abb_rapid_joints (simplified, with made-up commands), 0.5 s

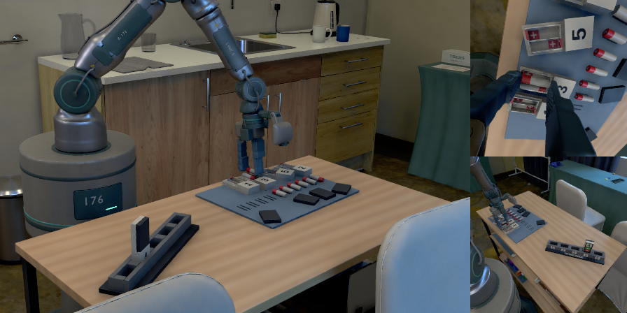R joints -62 36 113 -17 26 154, 307 452 52, 16 3 -99, 96 22 17, 48. Torso joints 124. Base. Camera 1773 -577 697, -80 51 -32, 53 84 2
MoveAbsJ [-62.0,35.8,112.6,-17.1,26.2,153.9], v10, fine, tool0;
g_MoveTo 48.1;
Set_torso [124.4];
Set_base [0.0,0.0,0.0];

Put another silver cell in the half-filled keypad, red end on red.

MoveAbsJ [-62.2,37.0,112.8,-18.7,25.0,156.2], v30, fine, tool0;
g_MoveTo 51.2;
Set_base [0.2,-0.1,0.0];
